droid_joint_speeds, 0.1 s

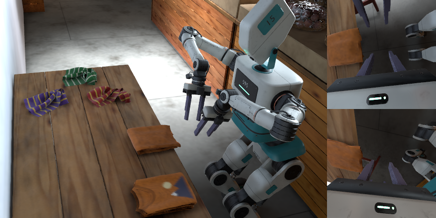R joints 113 42 -101 130 -85 62 -4, 374 -52 852, 21 34 -92, -97 -1 -23, 56. L joints 115 47 -104 131 -84 62 -8, 374 75 852, 21 -34 -92, -97 0 -22, 56. Torso joints 204. Base. Camera 1045 1348 1864, -29 -79 -53, -95 31 6

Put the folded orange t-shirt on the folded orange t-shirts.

[-0.15, 0.01, -0.22, 0.27, -1.12, -0.18, 0.48, 0.56, -0.14, 0.04, -0.23, 0.32, -1.20, -0.18, 0.51, 0.56, 0.000, 0.000, 0.000, 0.00]
